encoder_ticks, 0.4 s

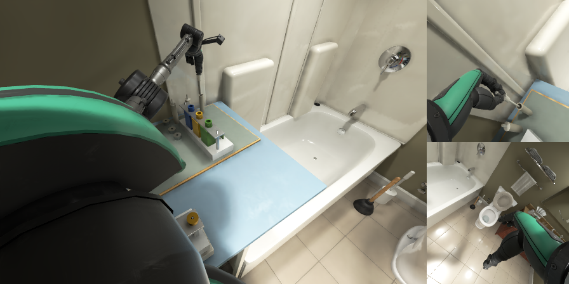R joints 97 73 -43 94 82 -107 16, 423 -420 512, 0 0 -100, 100 0 0, 96, tips 15 -12 123, 21 106 124, 4 106 125, -13 107 122, -28 104 102. L joints 62 58 -23 45 26 -63 30, 541 736 247, 10 15 -98, -56 -81 -18, 0, tips 15 -40 124, 24 -53 125, 6 -55 125, -10 -41 60, -21 -40 55. Torso joints 355. Base. Head 50 42. Camera 68 64 557, 46 57 -69, 76 -65 -2
3147,2874,1561,3113,2976,835,2229,96,15,-12,123,21,106,124,4,106,125,-13,107,122,-28,104,102,2748,2703,1786,2558,2348,1333,2393,0,15,-40,124,24,-53,125,6,-55,125,-10,-41,60,-21,-40,55,355,0,0,2048,2612,2527

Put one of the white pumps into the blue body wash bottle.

3146,2874,1561,3113,2976,835,2229,96,15,-12,123,21,106,124,4,106,125,-13,107,122,-28,104,102,2582,2843,1814,2887,2368,1089,2674,0,15,-46,122,23,-50,124,6,-52,124,-10,-41,60,-21,-39,55,355,0,0,2048,2611,2526
